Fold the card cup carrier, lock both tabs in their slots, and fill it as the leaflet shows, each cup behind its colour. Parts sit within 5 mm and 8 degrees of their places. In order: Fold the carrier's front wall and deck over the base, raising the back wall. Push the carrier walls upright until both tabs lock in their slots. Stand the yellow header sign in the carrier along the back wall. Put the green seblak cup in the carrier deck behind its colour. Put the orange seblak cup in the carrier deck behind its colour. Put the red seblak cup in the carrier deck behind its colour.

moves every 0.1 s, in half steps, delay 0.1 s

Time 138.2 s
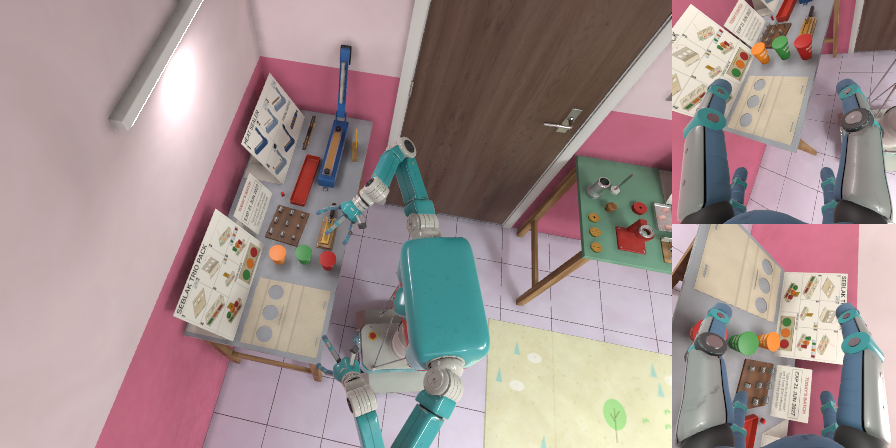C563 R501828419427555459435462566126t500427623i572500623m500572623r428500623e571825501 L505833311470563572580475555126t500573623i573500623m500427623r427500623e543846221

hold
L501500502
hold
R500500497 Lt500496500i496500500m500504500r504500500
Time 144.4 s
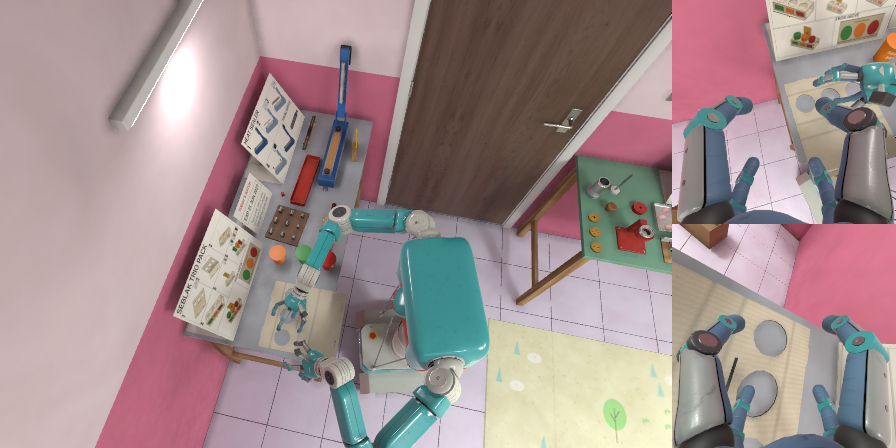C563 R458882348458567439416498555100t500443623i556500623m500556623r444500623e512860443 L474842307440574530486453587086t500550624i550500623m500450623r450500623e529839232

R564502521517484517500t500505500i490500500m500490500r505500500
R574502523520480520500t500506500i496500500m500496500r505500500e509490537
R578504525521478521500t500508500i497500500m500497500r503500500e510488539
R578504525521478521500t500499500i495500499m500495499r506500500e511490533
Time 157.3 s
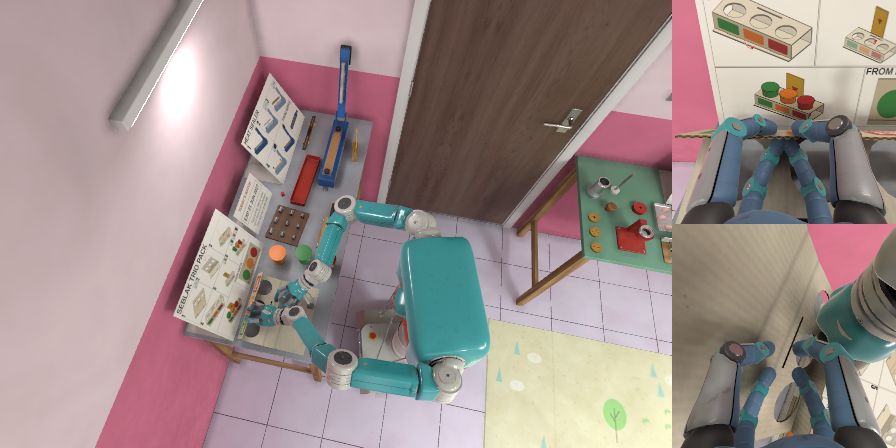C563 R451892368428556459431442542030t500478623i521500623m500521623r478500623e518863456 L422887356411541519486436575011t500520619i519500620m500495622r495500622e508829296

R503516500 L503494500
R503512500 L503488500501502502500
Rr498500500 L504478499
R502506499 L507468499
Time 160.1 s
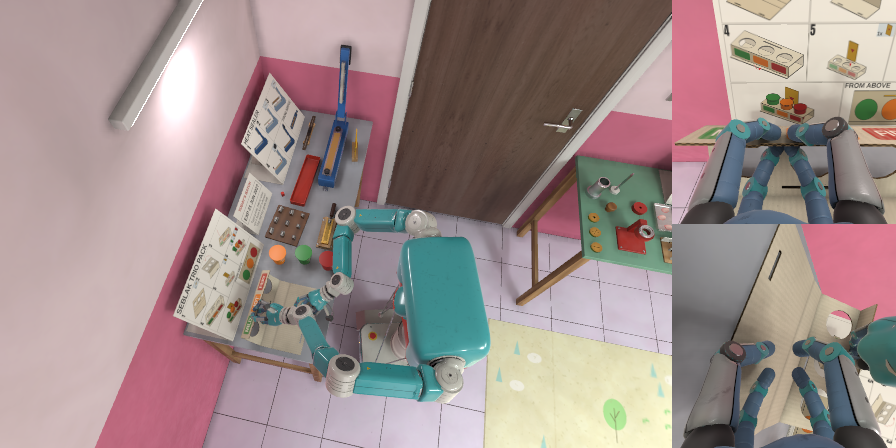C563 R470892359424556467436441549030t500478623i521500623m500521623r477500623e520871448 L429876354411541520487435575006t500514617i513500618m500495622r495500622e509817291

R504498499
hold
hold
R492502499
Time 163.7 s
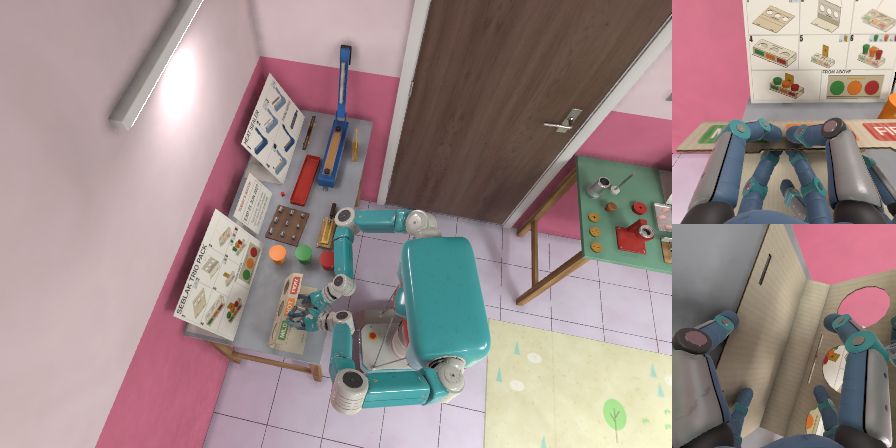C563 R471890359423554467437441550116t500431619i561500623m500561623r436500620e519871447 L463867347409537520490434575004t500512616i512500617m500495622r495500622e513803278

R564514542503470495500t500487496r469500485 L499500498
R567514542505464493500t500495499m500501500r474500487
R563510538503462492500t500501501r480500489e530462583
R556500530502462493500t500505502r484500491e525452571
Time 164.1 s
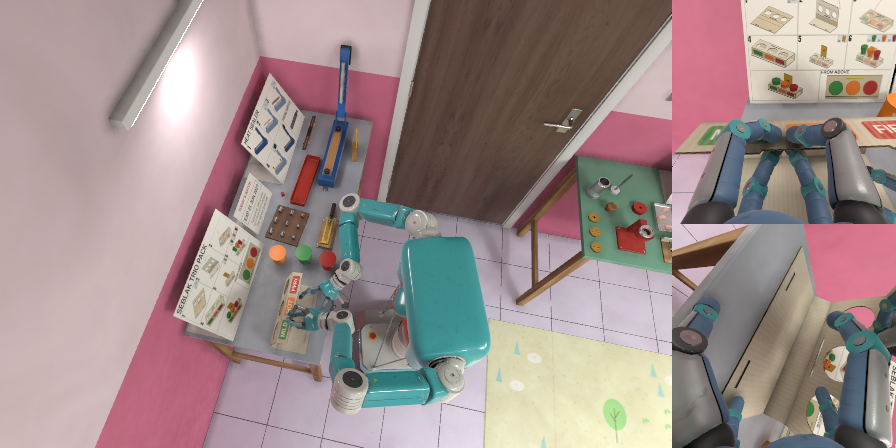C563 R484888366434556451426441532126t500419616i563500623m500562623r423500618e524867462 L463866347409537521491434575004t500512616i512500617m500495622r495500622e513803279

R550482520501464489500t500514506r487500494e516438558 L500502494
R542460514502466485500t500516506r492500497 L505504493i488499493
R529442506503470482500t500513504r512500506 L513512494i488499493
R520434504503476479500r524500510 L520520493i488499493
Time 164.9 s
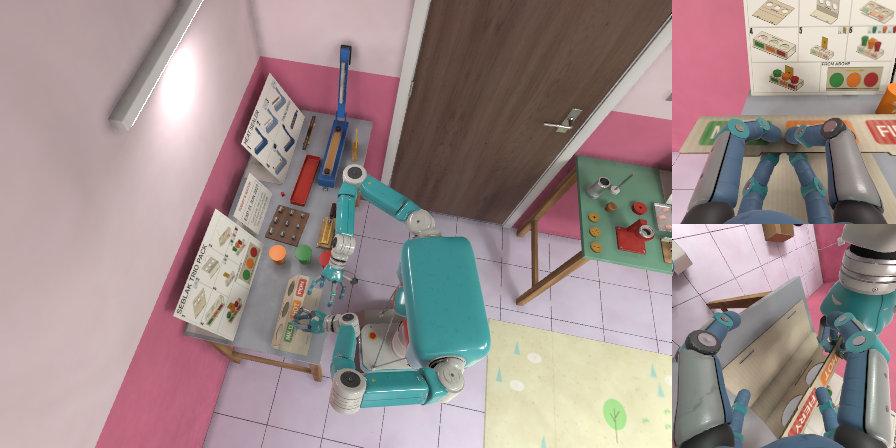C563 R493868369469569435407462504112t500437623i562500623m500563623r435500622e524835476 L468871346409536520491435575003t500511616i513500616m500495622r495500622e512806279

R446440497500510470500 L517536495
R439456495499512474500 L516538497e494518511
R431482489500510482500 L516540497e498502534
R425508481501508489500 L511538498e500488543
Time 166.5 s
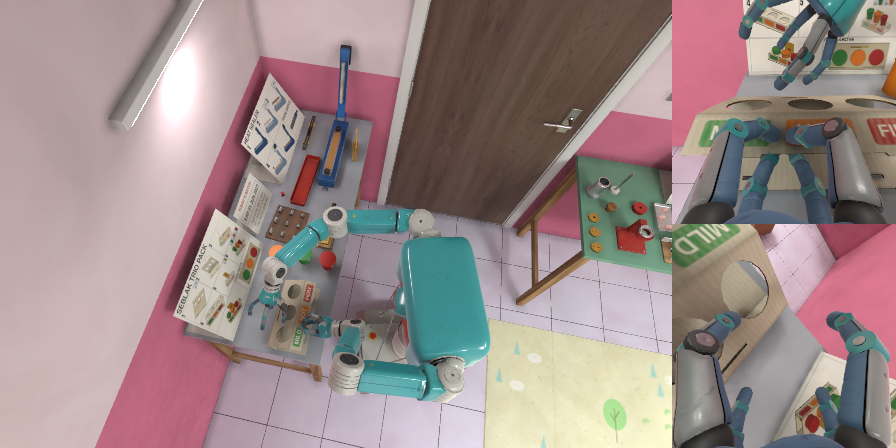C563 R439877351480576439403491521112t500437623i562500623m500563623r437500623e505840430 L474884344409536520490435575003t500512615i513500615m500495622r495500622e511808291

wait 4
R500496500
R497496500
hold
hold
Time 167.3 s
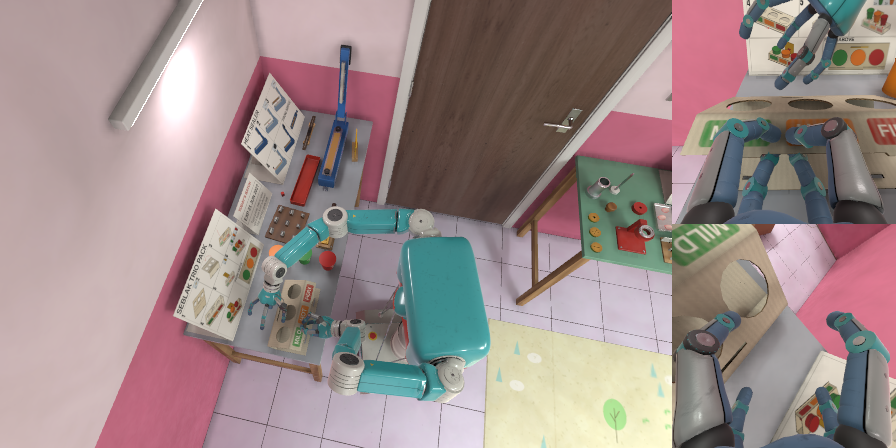C563 R439877351480576439403491521112t500437623i562500623m500563623r437500623e505840430 L474884344409536520490435575003t500512615i513500615m500495622r495500622e511808291

hold
R506502498 Lt500501501i490500497m500526479r525500479
R510506496 Lt500505504i498500502m500509491r509500491
R510508496500498500500 Lt500511507i508500506m500489499r489500499
R509508498 Lt500512508i511500508m500481501r481500501
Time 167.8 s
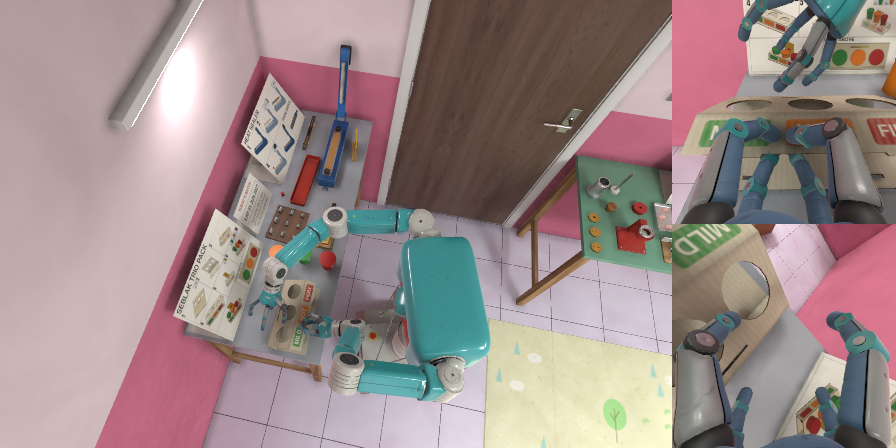C563 R439878351480576439403491521112t500437623i562500623m500563623r437500623e506840430 L474884344409536520490435575004t500512615i513500615m500495622r494500622e511808291

R510510496 Li513500508m500480501r480500501
R509510498 Lt500504502i511500506m500483501r483500502
R509510498 Li505500502m500493500r493500501
R507512499 Li501500500m500499501r499500501
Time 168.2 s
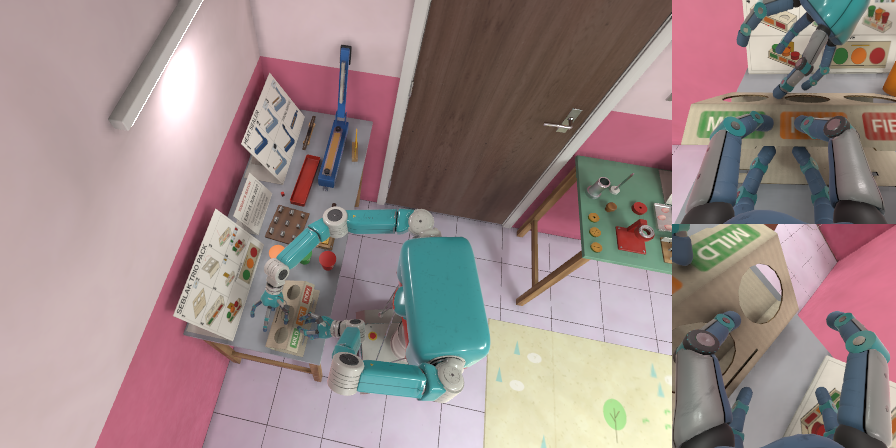C563 R441880350480576438402492521112t500437623i562500623m500563623r437500623e506841431 L474885344409537520490435575035t500524623i525500623m500476623r476500623e511808291

R506508500t500501501 Li498500499r502500500
R506508500 Lm500503500
R503508500 Lm500503500r502500500
Lm500503500r503500500
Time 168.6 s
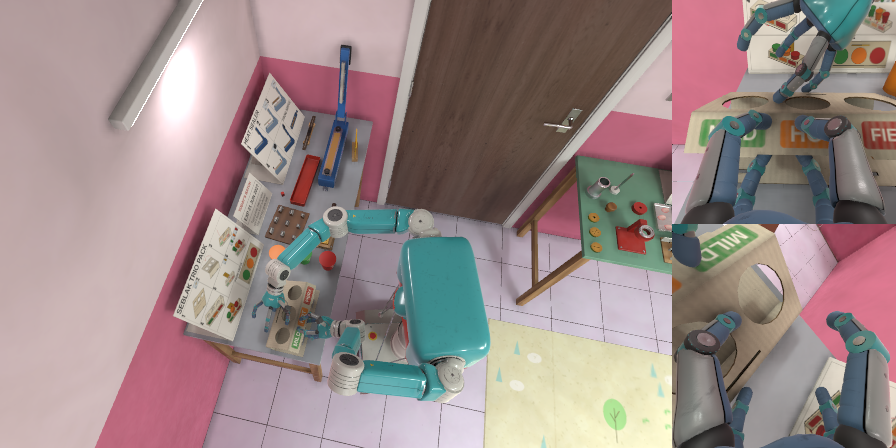C563 R442881350481576438402492521111t500438623i562500623m500563623r437500623e506842432 L474885344409537520490435575038t500524623i526500624m500473624r473500623e511808291

Lm500504500
Lm500504499
Lr502500499
Lr502500499
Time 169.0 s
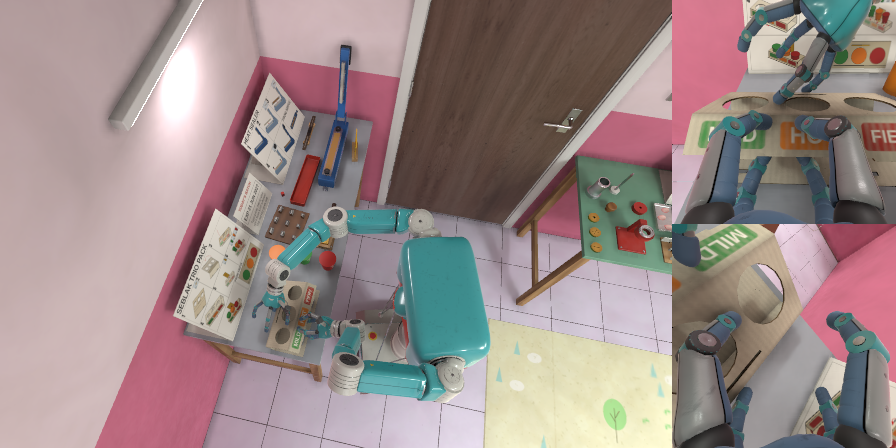C563 R442882350481576438402493521112t500438623i562500623m500563623r437500623e506842432 L474885344409537520490435575036t500524623i525500624m500475624r475500624e511808291

Rt500499500 Lm500502499
Lm500502499
hold
L509494498500500497500
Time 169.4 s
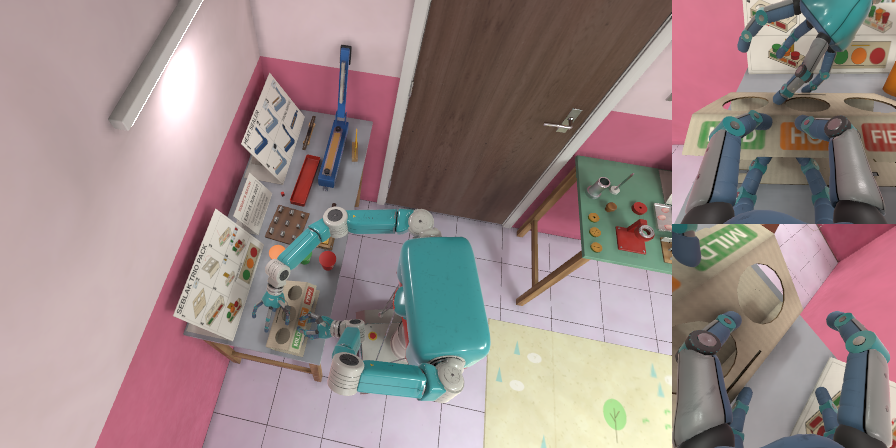C563 R442882350481576438402493521112t500437623i562500623m500563623r437500623e506842432 L474885344409537520490435575035t500524623i525500624m500476623r476500623e511808291

L523488496500500494500
L534482494498500491500m500501499
R503504500t500501500 L540482494496500490500r500500499
R503506500 L541484501497500487500r499500500e508474501
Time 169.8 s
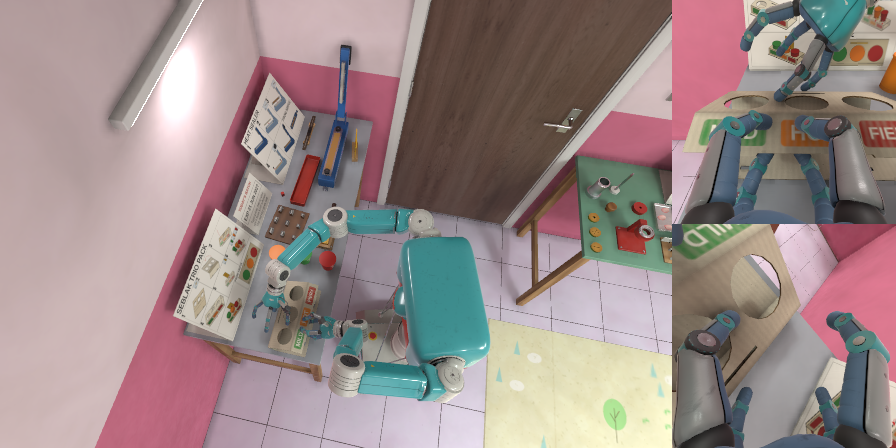C563 R442882350481576438402493521114t500436623i562500623m500563623r437500623e506843432 L478883343411541520487435575034t500524623i525500623m500476623r476500623e512806289

R503510500 L543484515497500481500m500499500e512468511
R503512500t500502500 L544486528496498477500
R503516500t500503501 L543490537494498478500
R503514500 L535492533495500483500m500499501
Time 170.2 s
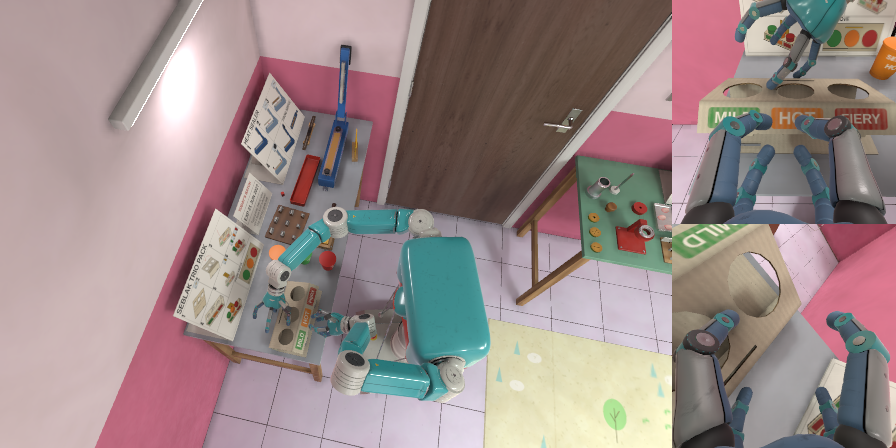C563 R443883350481576438402492521114t500435623i562500623m500563623r437500623e506843432 L487881346417552518478440577034t500524623i525500623m500476622r476500623e514799291

R501512502t500504501 L520494520498500489500
R501508502t500504501 L509496508
hold
Rt500505501
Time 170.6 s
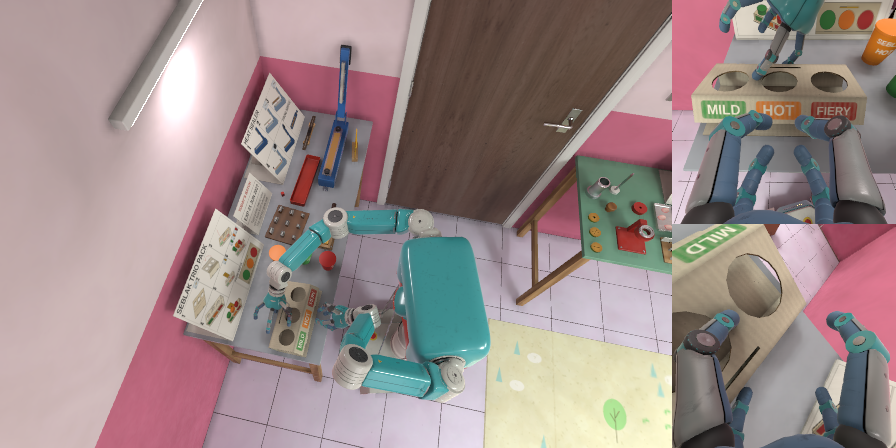C563 R443885349481576438402492521114t500435623i562500623m500563623r437500623e506844432 L492880351422560517473443578036t500524623i525500623m500475623r475500623e515797294

hold
hold
hold
hold
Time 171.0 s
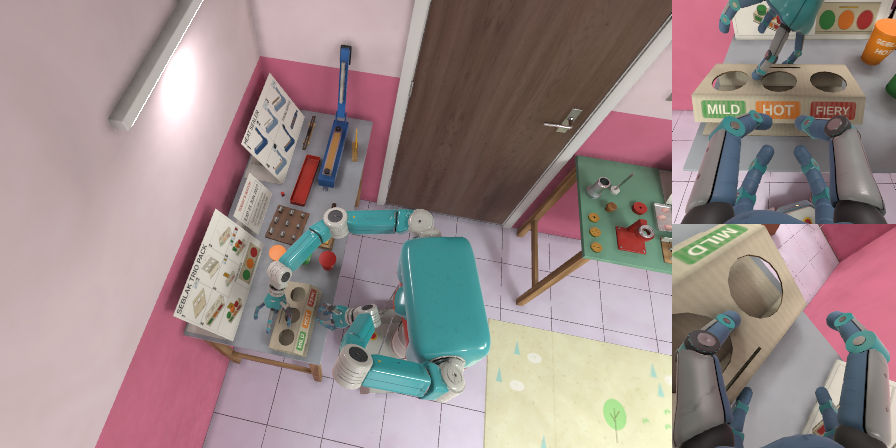C563 R443885349481576438402492520113t500437623i562500623m500563623r437500623e506845432 L492880351422560517473443578036t500524623i525500623m500475623r475500623e515797294

R501502502502500506500 L498520501501500502500t500496500i496500500m500504500r503500501
R503502500502500509500t500504501e501494510 L496540501501502504500t500488500i487500500m500512500r511500501e488536516
R501502502502500509500 L494546500t500488500m500512500r512500500e489540521
R501500502504500510500 L494542502500502503500t500492499i491500499m500508499r509500499
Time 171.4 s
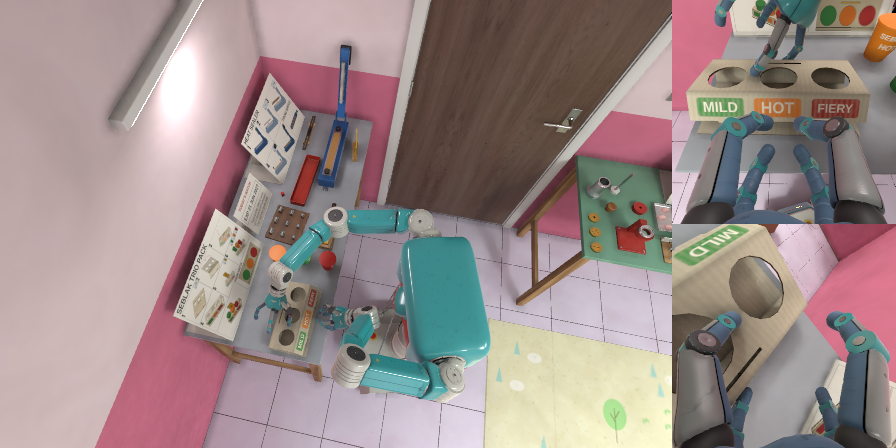C563 R444886349479576438403490520112t500438623i562500623m500563623r437500623e506844433 L491885351421559517474443578029t500521623i522500624m500478624r478500624e514801296

R501502502504500510500 L493536501t500493497i488500495m500512495r512500495
R501500502502500509500t500503500 L491530502501500502500t500497500i496500500m500504500r504500500
R501502502501500507500 L490526504t500495498i492500496m500508496r508500496
R501502502502500506500t500502500 L489522502t500490494i485500491m500515491r515500491
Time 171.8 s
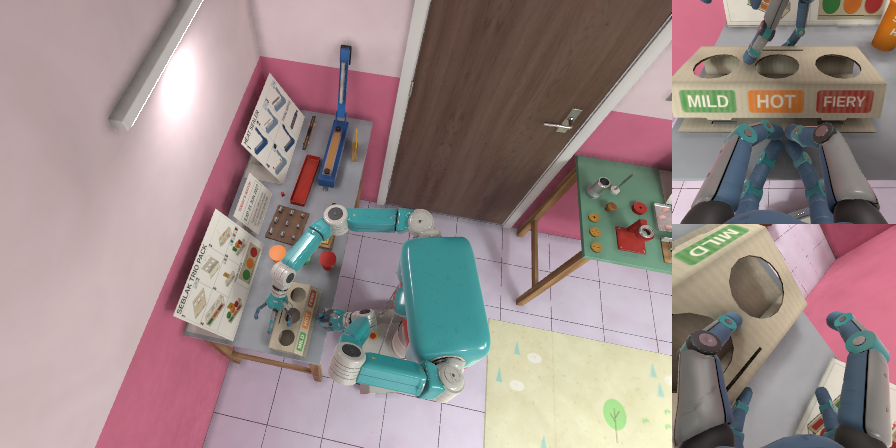C563 R444885349475576439403485520111t500439624i562500623m500563623r437500623e506843435 L489893351420558518476442578006t500510622i509500621m500490621r490500621e512809298

L490516501t500499499i497500499m500503499r503500499
R498500501t500501500 L493514501t500499500i498500500r501500500
Rt500501500 L494512502t500501501i500500501
Rt500500501 L497510503t500501502i503500502m500498502r498500502
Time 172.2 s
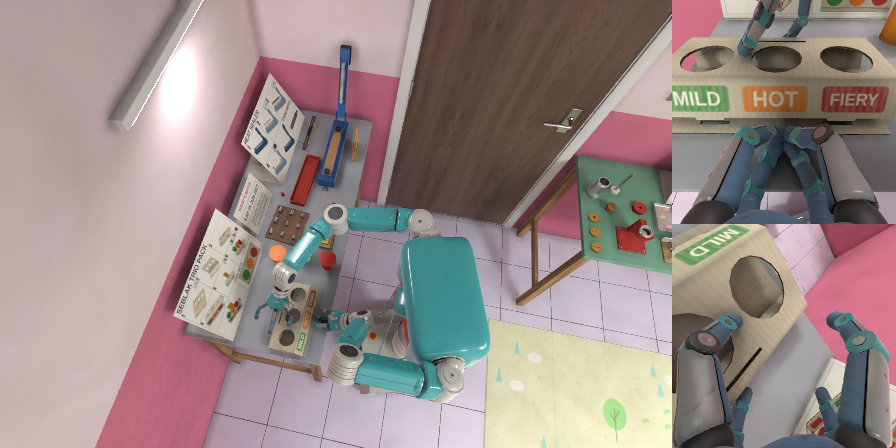C563 R444885349474576440404483520110t500439623i562500623m500563623r437500623e506843435 L487898352420557518476442578003t500509621i508500621m500492621r492500621e511813298

Rt500500501 L500508500t500499500i498500499m500502499r501500500
Rt500499500 Lt500501501i502500501m500497502r497500502
hold
Rt500499499 Lm500496502r496500502
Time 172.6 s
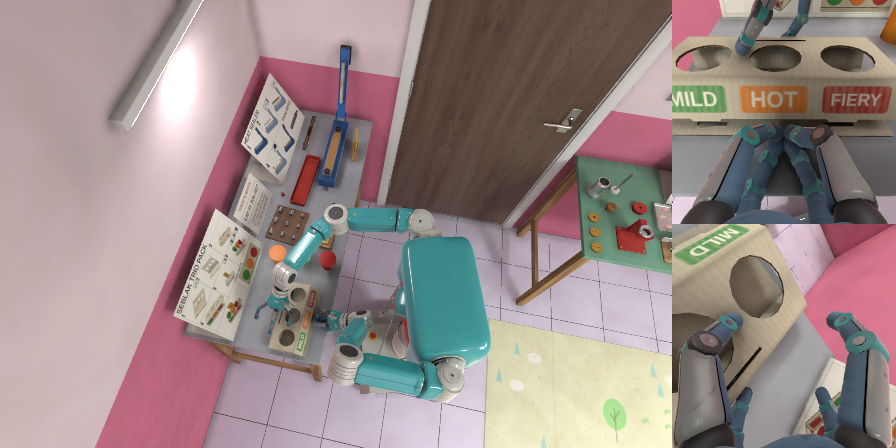C563 R444885349474576440404482520111t500439623i562500623m500563623r437500623e506843435 L487898352420557518476442578004t500510623i510500623m500492622r492500622e510814298

Rt500499500 Lm500496502r495500502
R503502500t500498500 Lm500495502
R507502499
R510500499 Lm500494502r494500503
R510500499
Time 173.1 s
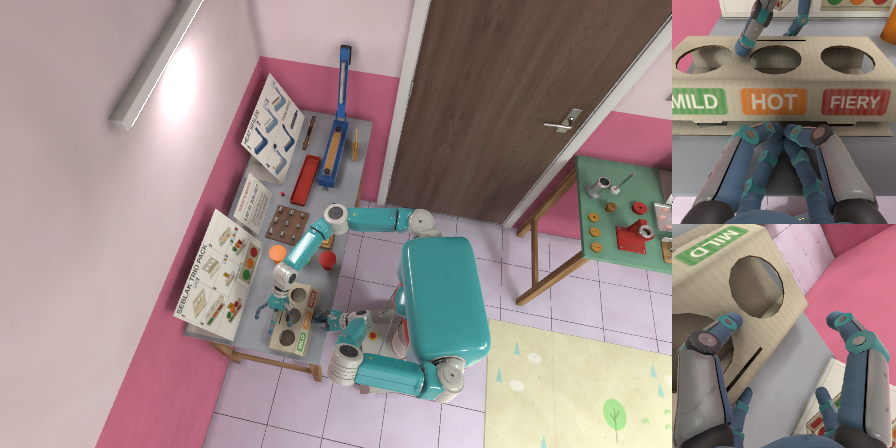C563 R444885349474576440404482520111t500439623i562500623m500563623r437500623e507843435 L487898352420557518476442578004t500510623i510500623m500492622r492500622e510814298

R510500499t500498499 Lr493500503
R510498499t500497499 Lm500493503
R511496498 Lr493500503
R511496498 Lm500492503r492500503
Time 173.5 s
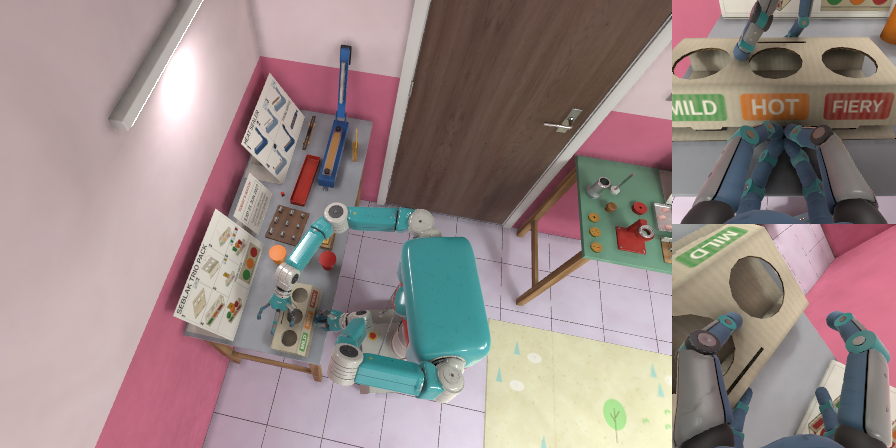C563 R447885349473576440404482520111t500439623i562500623m500563623r437500623e507843437 L487898352420557518476442578005t500510623i510500623m500492622r492500623e510814298

R513494497500500503500 Lm500492503
R516492497500500506500t500496500 Lr491500503
R517492495t500496500 Lm500491503
R516494497500500500500
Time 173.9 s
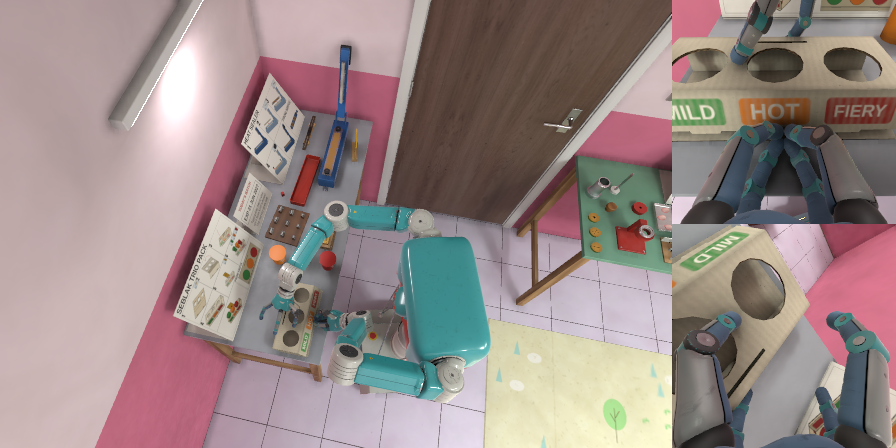C563 R449884348472575440404480520112t500437623i562500623m500563623r437500623e507842439 L487898352420557518476442578005t500510623i510500623m500492622r492500623e510814298

R510496496 Lm500490503r490500503
R506498498t500500499
Rt500501500 Lm500490504r489500504
Lm500489504
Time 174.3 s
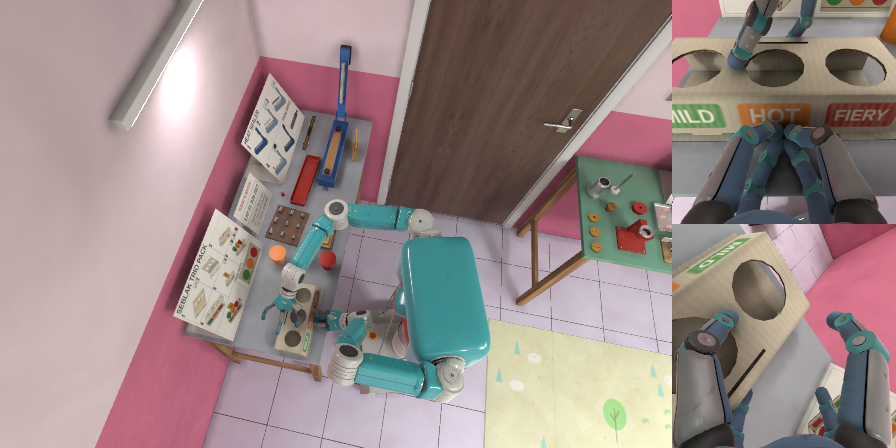C563 R451883348472575440404480520115t500435623i562500623m500563623r437500623e507842440 L486898352420557518476442578005t500510623i510500623m500492622r492500622e510814298

Rt500502501
R504498499500502497500r500500501 Lr489500504
R506498498499502496500t500502500 Lm500488504r488500504
R507498496499502493500t500502500 Lm500488505r488500505
R509498498499502493500t500501500
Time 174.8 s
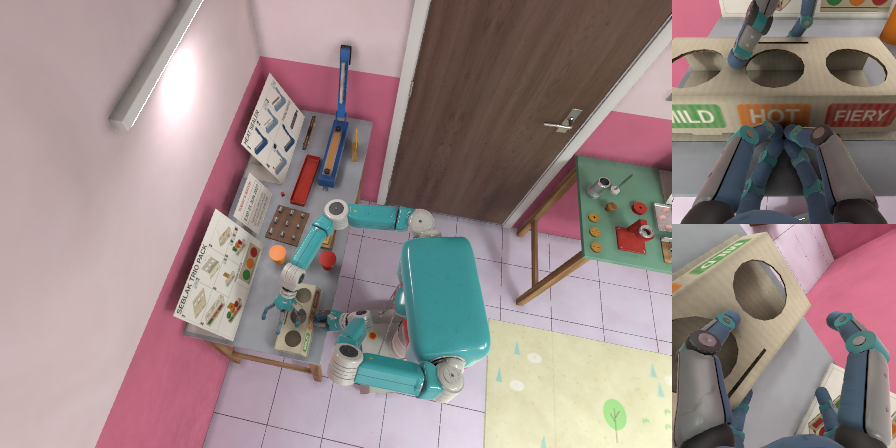C563 R451883348473575440404480519113t500437623i562500623m500563623r437500623e507841439 L486898352420557518476442578005t500510623i510500623m500492622r491500622e510814298

R512498495498502494500 Lt500501501m500487505r487500505
R514498495498502494500r501500500
R514498495
R514498495499502496500 Lt500502501r487500505
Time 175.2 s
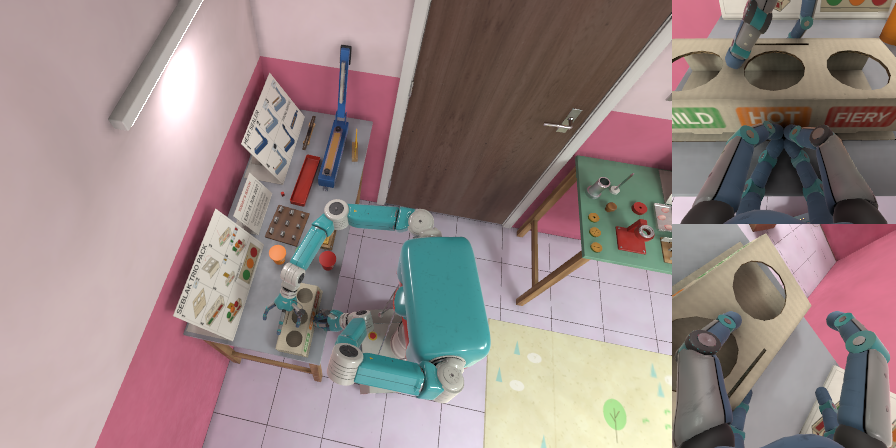C563 R452883348475576440403483519112t500438623i562500623m500563623r437500624e507841439 L487898352420557518476442578004t500509623i510500623m500491623r491500623e510814298

R512500495 Lm500486505r486500505
Rr500500499 Lt500503501
hold
Lm500485505r485500505
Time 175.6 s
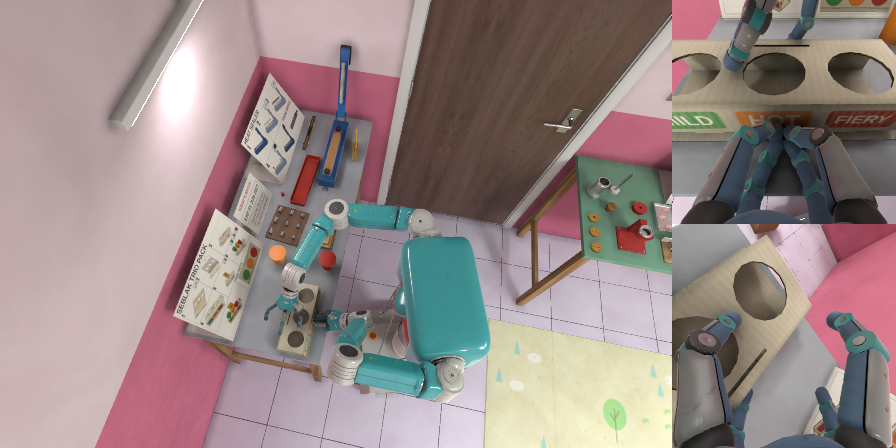C563 R454882348476576440403484519112t500438623i562500623m500563623r438500623e507841440 L487898352420557518476442578004t500509623i510500623m500491623r491500623e510814298

Lt500503501
R510502496498504501500
R514502495500504506500r499500500 L499508498499500498500t500504501r485500505
R514504495500502506500e501492507 L499508498497500497500m500485505e502500506
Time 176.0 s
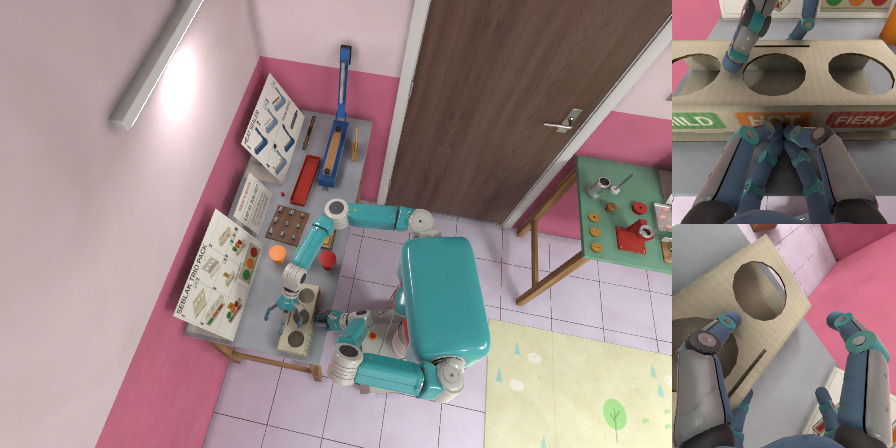C563 R454883347474576440404482519112t500438623i562500623m500563623r438500623e507841440 L487898352420557518476442578005t500509622i510500623m500491623r491500623e510814298

R514502495500502503500e500494506 L499508498498500494500t500504502m500484505r484500505e498498504
R510502496498504501500e501500504 L497510500498500489500i501500501m500485505e500496497
Rt500499500r499500500 L496510498497500484500t500504503
R507504496499502498500 L496510498495500483500
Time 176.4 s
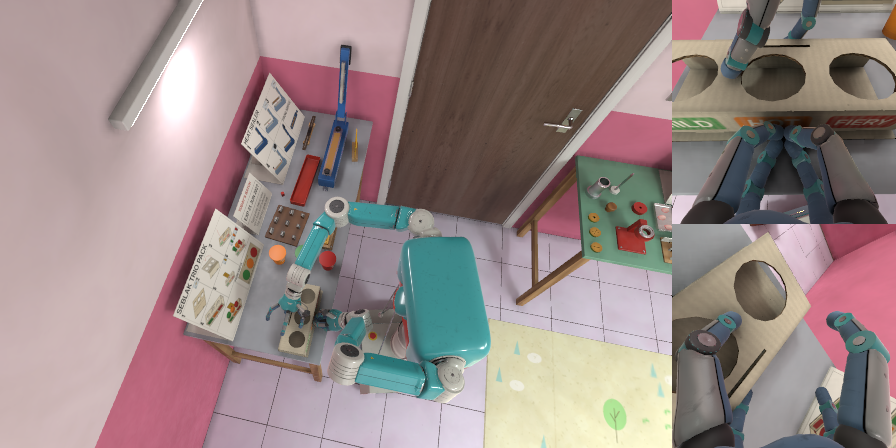C563 R455882347471575440404478519112t500438623i562500623m500563623r437500623e507840441 L487898352423562518473444579006t500509622i509500623m500489623r489500623e511811298

R507504496500502500500 L496510498495498483500t500505503i502500501
R509506498501504504500 Lt500506503r486500505
R509506498502504509500
R510510496504504510500r501500501 L499510498501500502500i503500502m500487505
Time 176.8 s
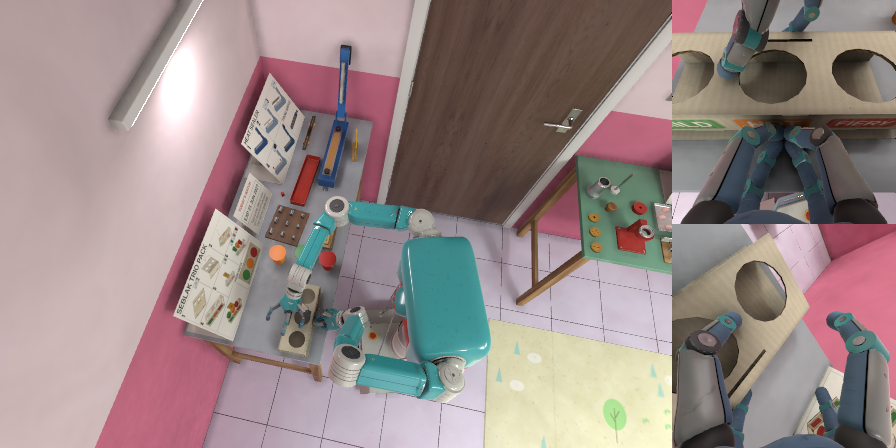C563 R456882347469574440405475519111t500438623i562500623m500563623r436500623e507840442 L486898352428568516468448580006t500508622i509500623m500489623r489500623e511809297

R509512498505504509500 L499510498502500506500t500507504i504500502r487500505
R507514496t500497500 L499512498503500513500
R505514496502504499500r503500501 L500512497504500520500t500508503
R503512497501504492500 L500512497505500527500t500508503r487500504
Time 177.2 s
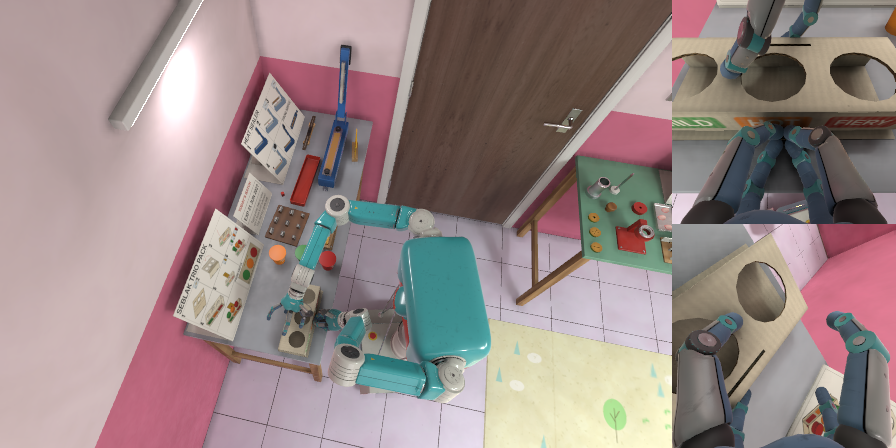C563 R456882347466573441406471518110t500439623i562500623m500563623r435500623e508839443 L487898352423562517473444578006t500509623i510500623m500489624r489500624e511811297

R500510497500504484500t500496499r504500500 L500512497507500532500i503500501m500488504e498542534
R497506497498502480500r504500500e499506490 L499514498507500532500r488500504e499546535
R497502497497502479500t500497499 L499516498505498527500i500500499
Rt500501500 L496516498503498516500m500489503r489500503
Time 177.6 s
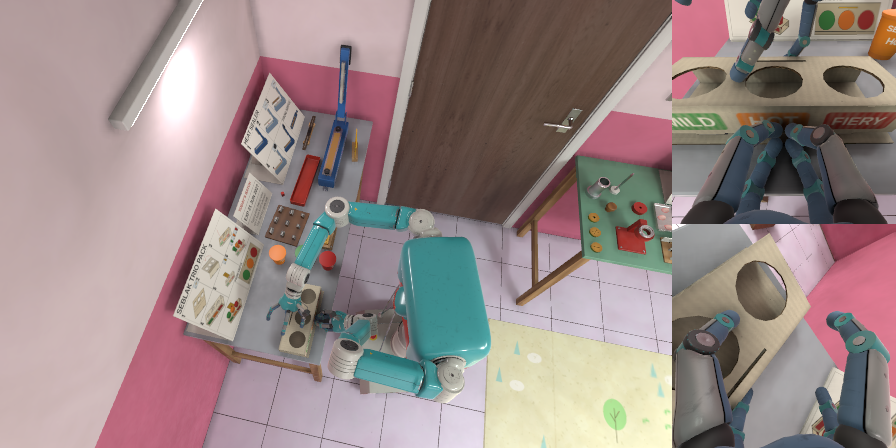C563 R456882347474576440403482519114t500436623i562500623m500563623r438500623e507840441 L488897352411542520487436576010t500512624i512500624m500488624r489500624e511817303

R500500497498502494500 Li498500499
Lt500504501m500490503
L493516501500500500500r489500503
Rr499500500 Lt500503501r490500503
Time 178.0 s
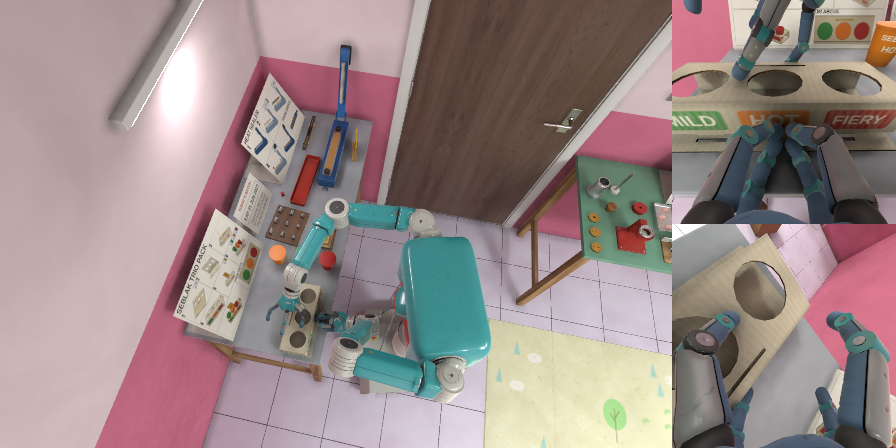C563 R456882347477576440403485519113t500437623i562500623m500563623r439500623e507840440 L488897352410538520489434575010t500512624i511500623m500489624r489500624e511820304

Lm500491503
R499502498499502496500 L496508501
R494502500 L496502501t500502501m500491502r490500502
R493502501499502496500 L498496501r491500502
R494500500 L503494500500500500500t500501501m500493502
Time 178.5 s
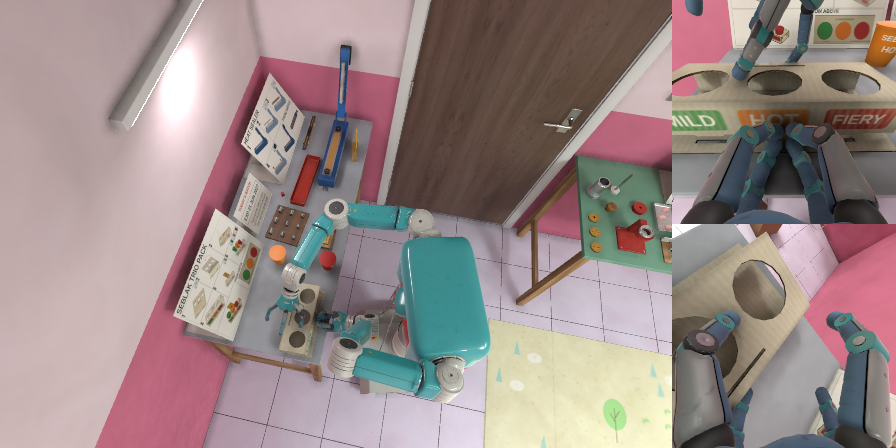C563 R454883347478576440403487519113t500437623i562500623m500563623r438500623e507841440 L488897352410538520489435575012t500512624i510500623m500487624r487500624e511820304

L507494499498500494500r495500502
R500500500499502498500 L510494499497500487500m500498501r498500501
L510494499497498481500t500499500m500501500r500500501
Rr499500500 L509494498497498479500m500504498r502500499
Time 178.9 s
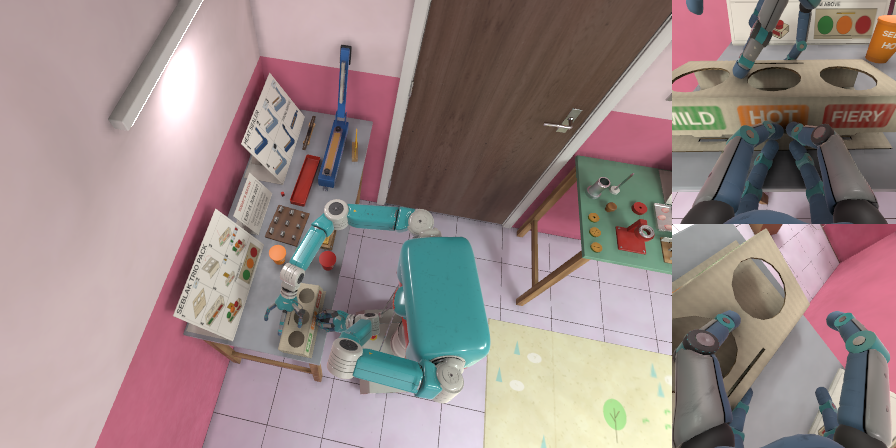C563 R454883347478577439403488520113t500437623i562500623m500563623r438500623e507841439 L489896352412544519485437576017t500513624i510500623m500482626r482500626e511817303

L507494499496500480500m500506497r506500497
L503498500495500483500t500499499m500506497r507500497e503478492
R503498500500500503500t500501501 L501502502497500487500t500499499m500504499
R504498499500500506500 L500506500499500490500t500499499
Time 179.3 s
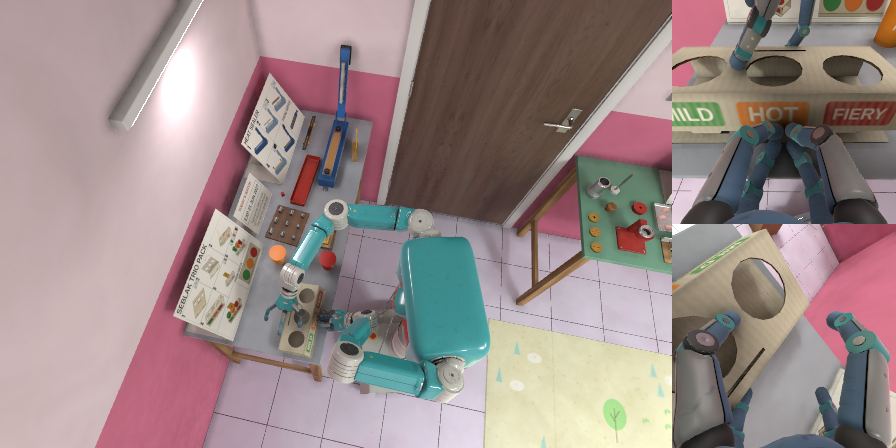C563 R454883347478577439403488520113t500437623i562500623m500563623r437500623e507841439 L490896352419556517476441577011t500511624i510500623m500487624r487500624e511812300

R504498499500502506500 L500508500499500493500
R502500499501502504500 L500510500m500501500
L500508500
L499506498
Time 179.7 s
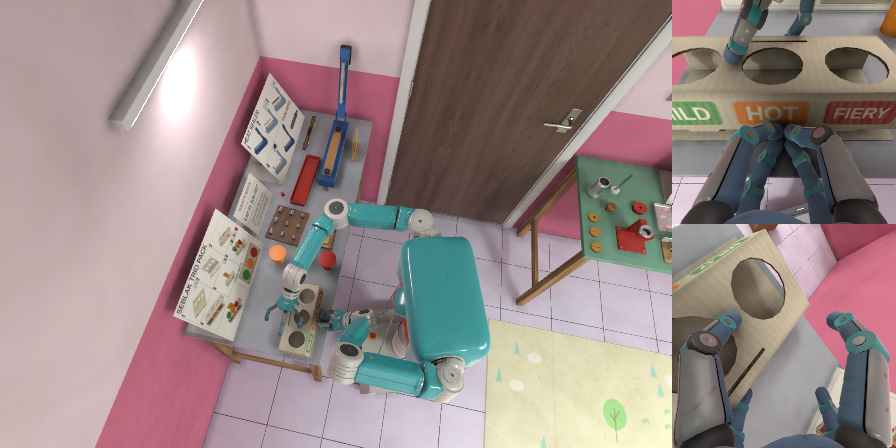C563 R454883347475576440403484520112t500438624i562500623m500563623r437500623e507841440 L490898352422560517473443578006t500510623i510500623m500490623r490500623e511812299

Rt500500499 L497506500
Lr499500501
hold
Rr501500500
Lt500500501m500498501r498500501
R503498500 Lr497500501
R507496499 Lm500497501
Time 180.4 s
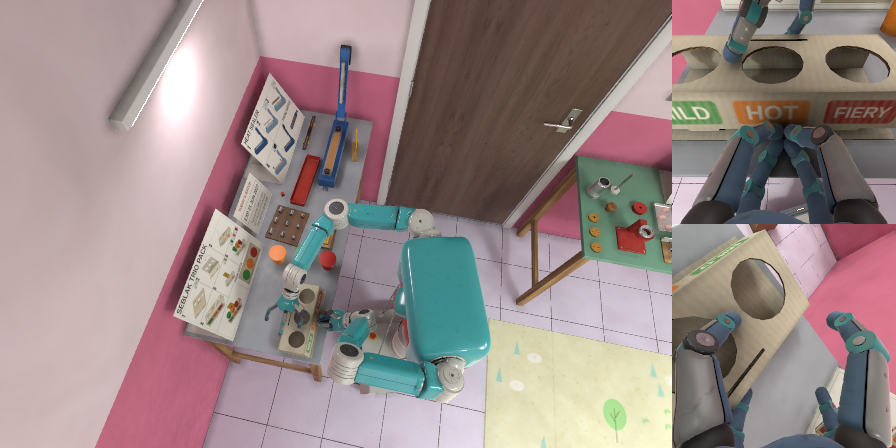C563 R454883347475576440403484520112t500438623i562500623m500563623r437500623e507841440 L490898352422560517473443578005t500510623i510500623m500491623r491500623e511813299

R509496498
R511496498 Lt500501500
R513498497498500501500 Lt500502500r496500502
R516498497 Lt500502501m500496502
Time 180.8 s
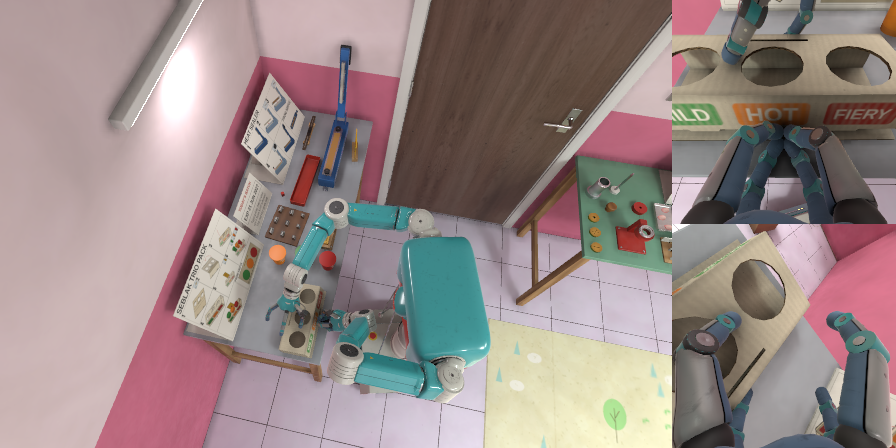C563 R455883347475576440403484520112t500438623i562500623m500563623r438500623e507840440 L490898352422560517473443578004t500509623i510500623m500491622r491500622e511813299

R517498495r499500500 Lt500503501r495500502
R517498495
R513500497 Lm500495502
Lr494500503
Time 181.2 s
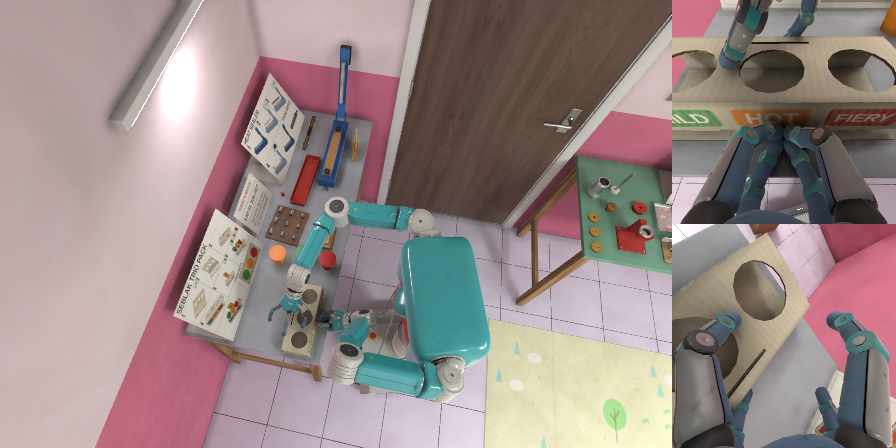C563 R457882347474575440403482519112t500438623i562500623m500563623r437500623e507840441 L490898352422560517473444578004t500509622i510500623m500491622r491500622e511813299

Lt500504502i501500501
Lm500494503
hold
R509502498500504500500 Lr493500503
R509502498501504504500 L497504500499500498500t500504502
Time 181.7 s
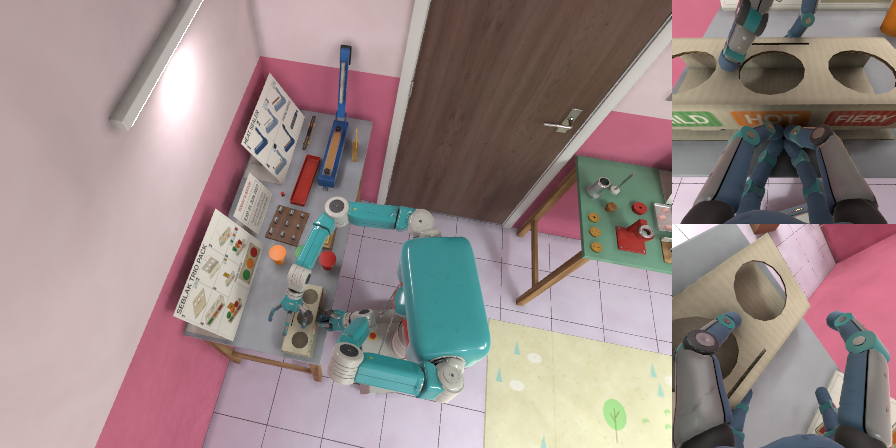C563 R458882347474576440403482519112t500438623i562500623m500563623r437500623e507840442 L490898352422560517473443578005t500509623i510500623m500491623r491500623e511813299

R509502498501502504500 L497504500498500494500m500493503
R507502499500502503500 L496504498498498489500r492500503
Rt500499501r500500501 L494504500497498484500t500504502i501500500
R506502498500502500500 L494504500497500481500m500492503
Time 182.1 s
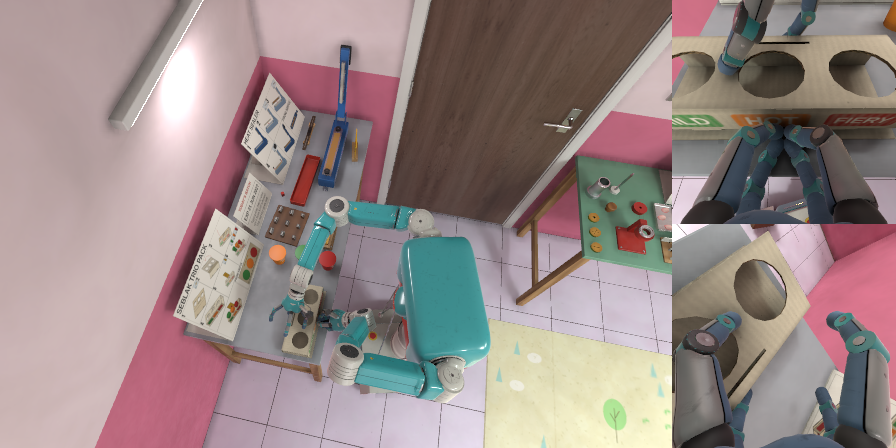C563 R458883346471575441404478519112t500438623i562500623m500563623r437500623e507840442 L490898352425564516471446579005t500510623i510500623m500491623r491500623e511812298

R506502498500502503500 L494504500498500486500t500505502r491500504
Rr501500500 L496504498498500491500
R504502499500502503500e499496498 Lm500491504
Re499494498 L497504500r490500504
